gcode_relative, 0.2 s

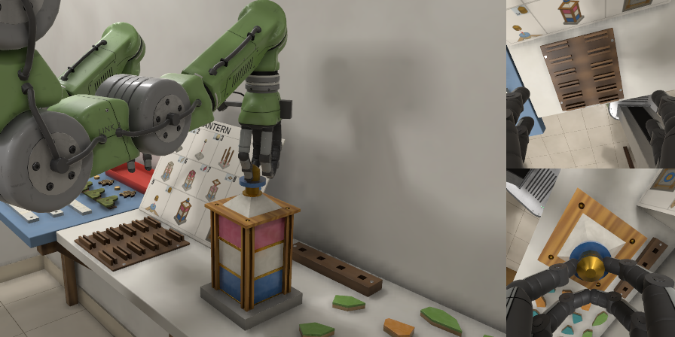R 507 50 270, 0 0 -100, 69 72 0, 20, tips 17 -18 146, 18 19 146, -18 4 140, -18 -5 141. L 358 402 224, 0 0 -100, 0 -100 0, 126, tips 18 74 147, 18 -74 147, -18 -74 147, -18 74 147. Base. Camera 79 -736 561, 44 84 -30, 89 -46 1

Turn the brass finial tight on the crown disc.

T1 G91 G1 X0.0 Y0.0 Z0.0 A0.0 B0.0 C0.0 S5.6
T1 M100 (thumb) 0.0 -9.0 8.6
T1 M100 (index) 0.0 8.7 13.7
T1 M100 (middle) 0.0 7.3 8.5
T1 M100 (ring) 0.0 -7.3 9.5
